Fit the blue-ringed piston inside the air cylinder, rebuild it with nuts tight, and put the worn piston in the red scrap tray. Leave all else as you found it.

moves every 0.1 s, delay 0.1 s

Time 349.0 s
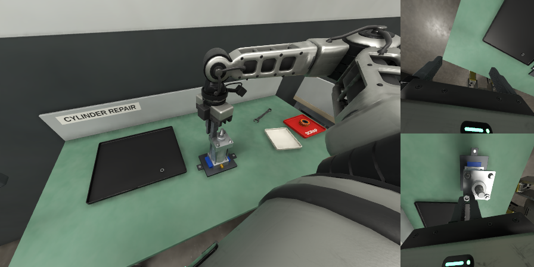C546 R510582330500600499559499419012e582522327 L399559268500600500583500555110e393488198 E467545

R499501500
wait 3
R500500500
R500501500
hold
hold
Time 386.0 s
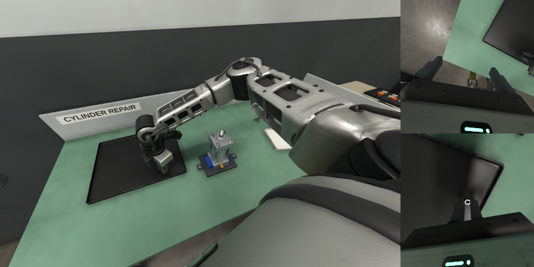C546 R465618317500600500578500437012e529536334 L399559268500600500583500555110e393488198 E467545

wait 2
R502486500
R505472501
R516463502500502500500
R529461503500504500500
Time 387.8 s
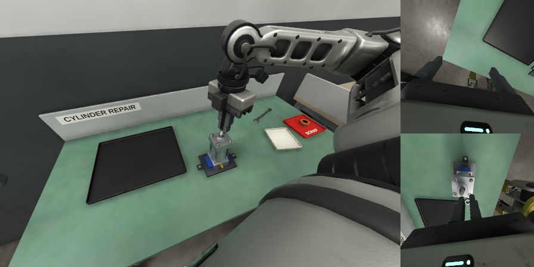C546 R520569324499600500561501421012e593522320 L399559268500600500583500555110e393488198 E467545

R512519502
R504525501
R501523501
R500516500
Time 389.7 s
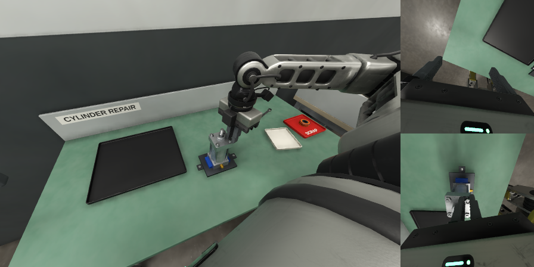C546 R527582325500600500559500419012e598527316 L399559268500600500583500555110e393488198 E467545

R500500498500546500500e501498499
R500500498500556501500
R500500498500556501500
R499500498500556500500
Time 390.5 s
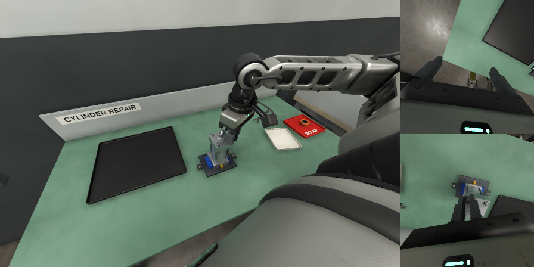C546 R527583323500600500425500434012e598528316 L399559268500600500583500555110e393488198 E467545

R497500500500553500500
R498500500500534500500
R499500501500509500510
R501500501500478501508
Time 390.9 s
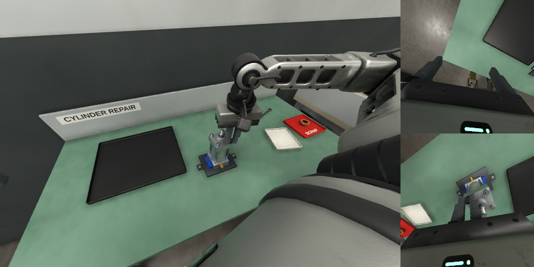C546 R526582323500600500401500488015e598526316 L399559268500600500583500555110e393488198 E467545

R502500501500455500500
R502500501500446500500
R502500501500444500500
R502501501500443500500
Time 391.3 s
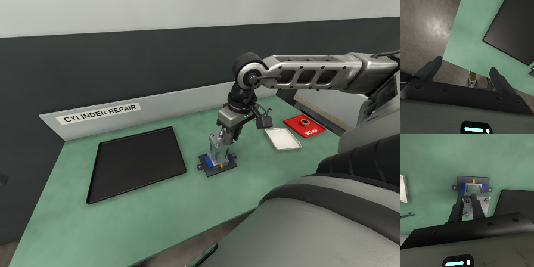C546 R526582323500600500427500432020e598527316 L399559268500600500583500555110e393488198 E467545

R501500502500443500500
R501500503500444500500
R500500502500444500500e500497499
R500500502500444500500
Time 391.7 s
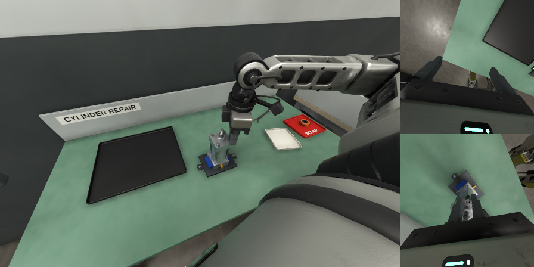C546 R527583324500600500502500400020e599528315 L399559268500600500583500555110e393488198 E467545

R499499502500447500500
R499500501500466500500
R500500501500491500480
R501500499500522500500
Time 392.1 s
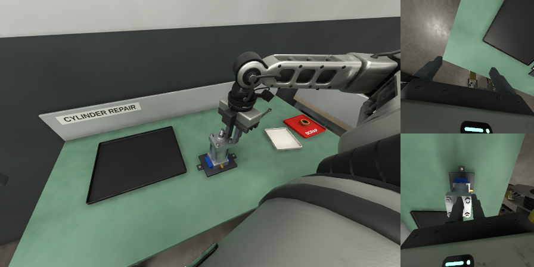C546 R527582325500600500559500419020e598527316 L399559268500600500583500555110e393488198 E467545

R501500499500545500500
R500500498500554500500
R500501498500556500500
R499501498500557500500
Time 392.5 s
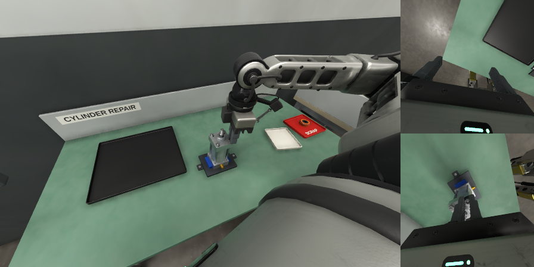C546 R527582324500600500499500400012e598527316 L399559268500600500583500555110e393488198 E467545

R499501498500557500500e500497499
R499501498500556500500
R498501499500556500500
R498501499500557500500
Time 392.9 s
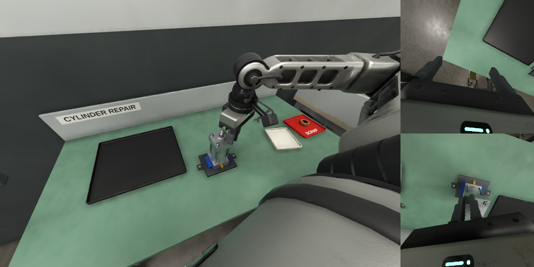C546 R527582323500600500425500434012e599527316 L399559268500600500583500555110e393488198 E467545

R498501499500553500500
R499501500500533500500
R500500500500508500510
R501500501500479500508
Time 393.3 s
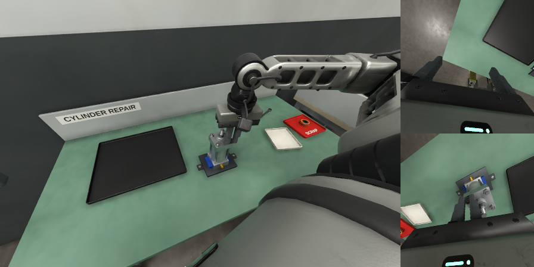C546 R526582323500600500401500488012e598527316 L399559268500600500583500555110e393488198 E467545

R502500501500456500500
R502500501500446500500e501499498
R502500501500444500500
R501500502500443500500
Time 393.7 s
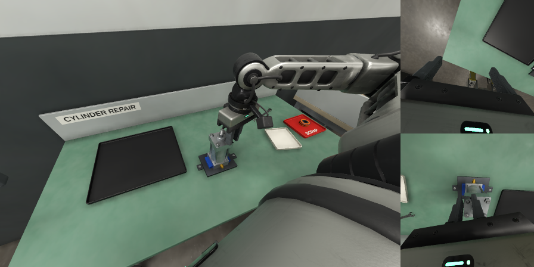C546 R527582323500600500427500432020e598527316 L399559268500600500583500555110e393488198 E467545

R501501502500443500500
R500500502500443500500
R500500502500444500500
R500500502500444500500e501497499
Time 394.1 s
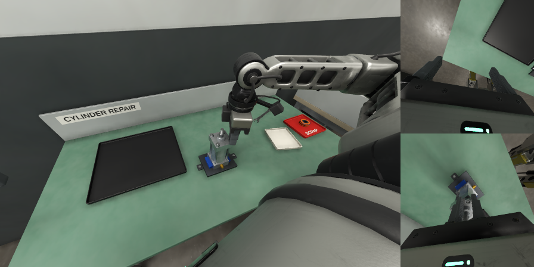C546 R527582324500600500503500400020e599528315 L399559268500600500583500555110e393488198 E467545

R500500503500447500500
R499499502500466500500
R499500500500492500480
R500500499500522500500
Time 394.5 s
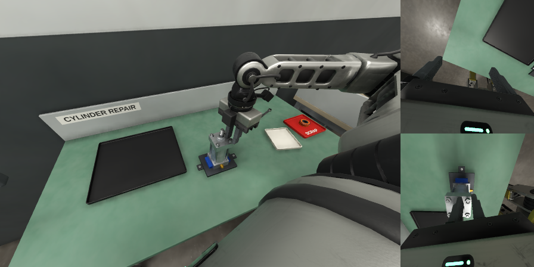C546 R527582325500600500559500419020e598527316 L399559268500600500583500555110e393488198 E467545

R501500498500544500500
R501500498500554500500
R500500498500556500500
R500500498500557500500
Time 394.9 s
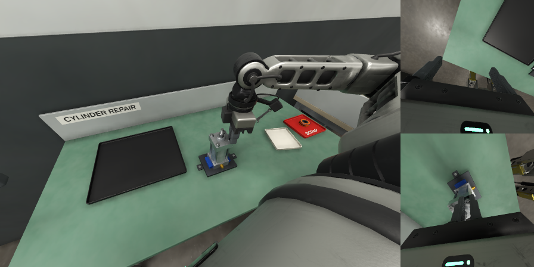C546 R527583324500600500499500400012e599527315 L399559268500600500583500555110e393488198 E467545

R499500498500557500500e501497499
R499500498500557500500
R498500499500556500500
R498500499500556500500
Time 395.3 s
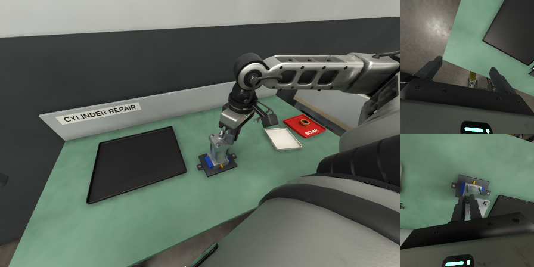C546 R527583323500600500432500427012e599527315 L399559268500600500583500555110e393488198 E467545

R498500499500553500510
R499500500500534500508
hold
R500500500
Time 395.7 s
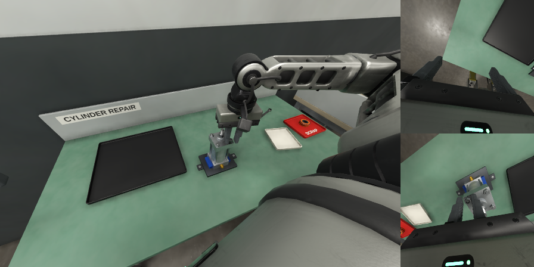C546 R526583323500600500401500489020e598527316 L399559268500600500583500555110e393488198 E467545

hold
hold
R501501500500477500500
R501501500500454500500
R502500501500444500500e501499498
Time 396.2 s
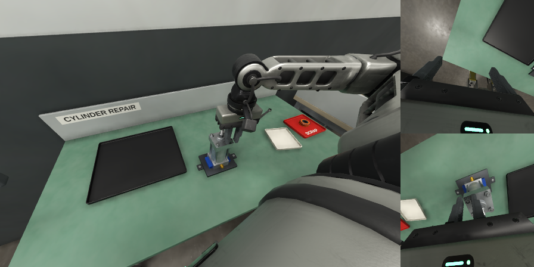C546 R526583323500600500406500467020e598527316 L399559268500600500583500555110e393488198 E467545

R502500501500444500500
R501500502500444500500
R501500502500443500500
R501500502500443500500
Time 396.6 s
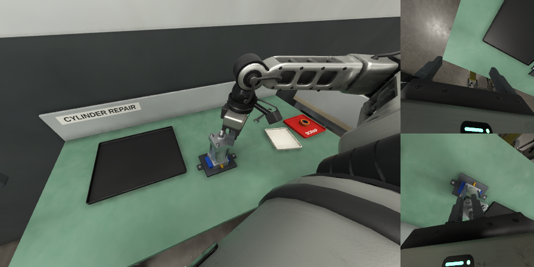C546 R527583324500600500461500408020e598527316 L399559268500600500583500555110e393488198 E467545

R501500502500444500500
R500500503500444500500e499498500
R499500503500447500500
R499500501500466500500
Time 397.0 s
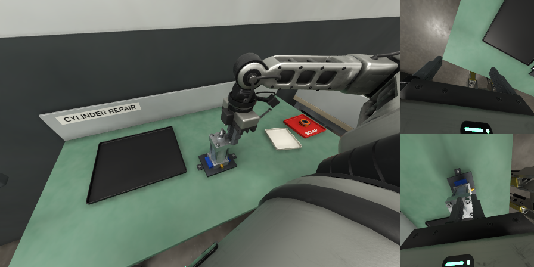C546 R527583324500600500533500406020e599527315 L399559268500600500583500555110e393488198 E467545

R500500500500492500480
R500500499500522500500
R501500498500544500500
R500500498500554500500
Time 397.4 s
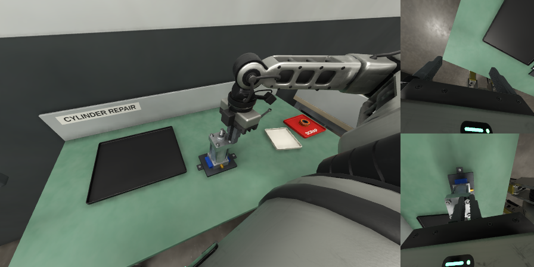C546 R527583325500600500539500408012e598527316 L399559268500600500583500555110e393488198 E467545

R500500498500556500500
R500500498500557500500e499497499
R499500498500557500500
R499500498500556500500
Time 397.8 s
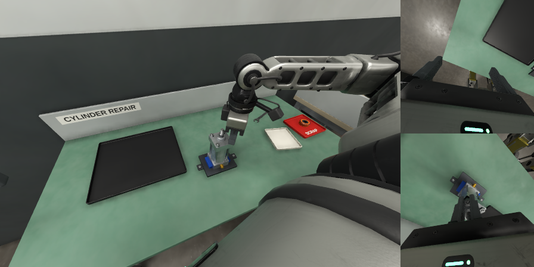C546 R527583324500600500458500409012e599527315 L399559268500600500583500555110e393488198 E467545

R498500498500556500500
R498500499500557499500
R498500499500553500500
R498500499500533500500
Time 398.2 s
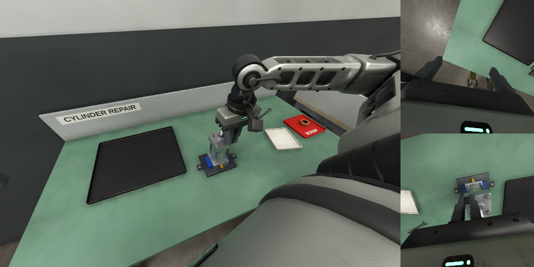C546 R526583323500600500405500470012e598527316 L399559268500600500583500555110e393488198 E467545

R499500500500508500510
R501500500500479500508
R502500500500456500500e502498497
R502500501500446500500
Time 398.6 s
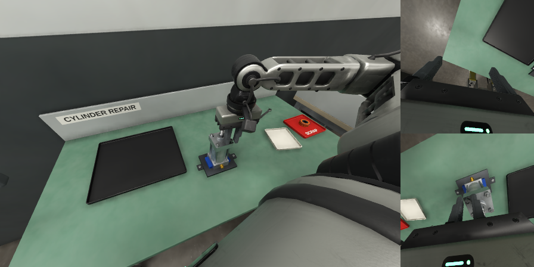C546 R526583323500600500406500467020e598527316 L399559268500600500583500555110e393488198 E467545

R502500502500444500500
R502500502500443500500
R501500502500443500500
R500500502500444500500
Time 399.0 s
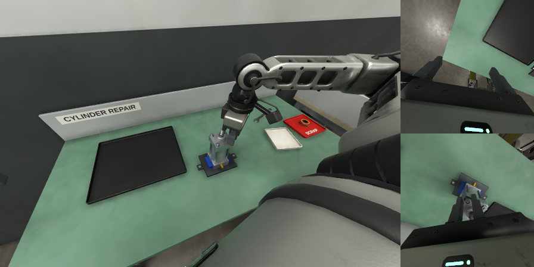C546 R527583324500600500461500408020e599527315 L399559268500600500583500555110e393488198 E467545

R500500502500444500500
R500500503500443500500e501497499
R500500502500447500500
R499500501500467500500
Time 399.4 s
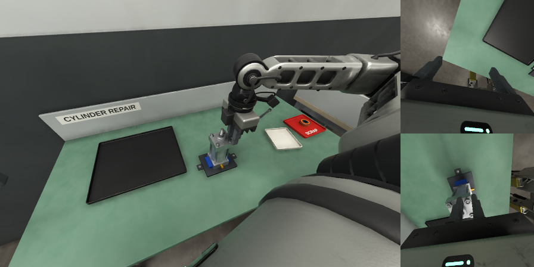C546 R527583325500600500542500409020e599527315 L399559268500600500583500555110e393488198 E467545

R499500500500491500480
R500500500500521500500
R501500498500545500500
R501500498500555500500
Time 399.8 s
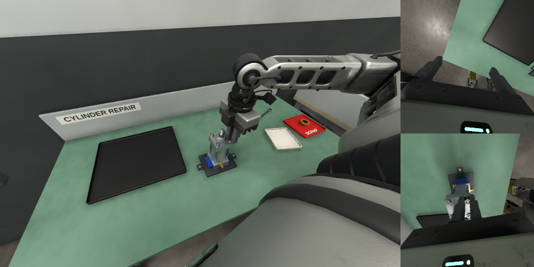C546 R527583325500600500539500408012e598527316 L399559268500600500583500555110e393488198 E467545

R500500498500556500500
R500500498500556500500
R499500498500556500500
R499500498500557500500e498496500
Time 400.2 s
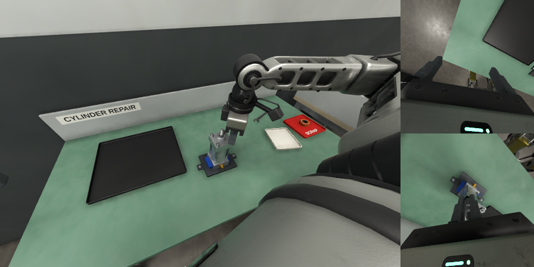C546 R527583324500600500459500409012e599528315 L399559268500600500583500555110e393488198 E467545

R498500498500557500500
R498500498500557500500
R498500499500552500500
R499500499500533500500
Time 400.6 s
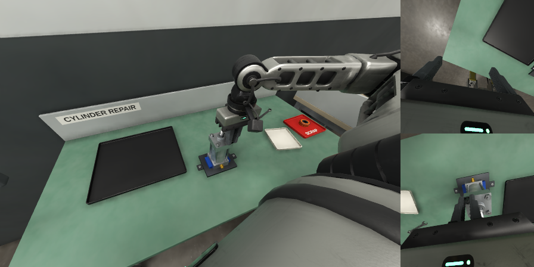C546 R526583323500600500405500470012e598527316 L399559268500600500583500555110e393488198 E467545

R499500499500509500510
R501500500499479500508
R502500500499455500500
R502500501500445500500
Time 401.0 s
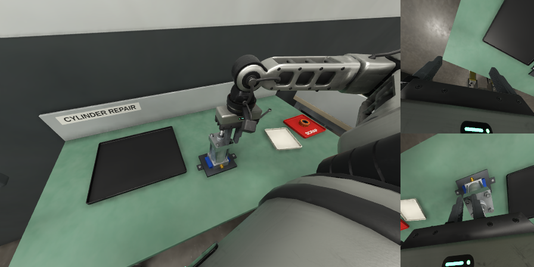C546 R526583323500600500403500475020e598527316 L399559268500600500583500555110e393488198 E467545

R502500502501444500500
R502500502500444500500
R501499502500444500500e500498499
R500500502500443500500
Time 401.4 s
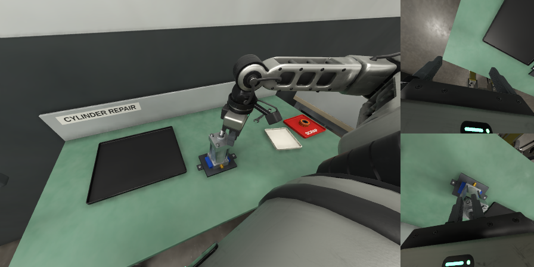C546 R527583324500600500461500408020e598528316 L399559268500600500583500555110e393488198 E467545

R500500503500443500500
R500500503500444500500
R499500502500448500480
R499500501500467500500
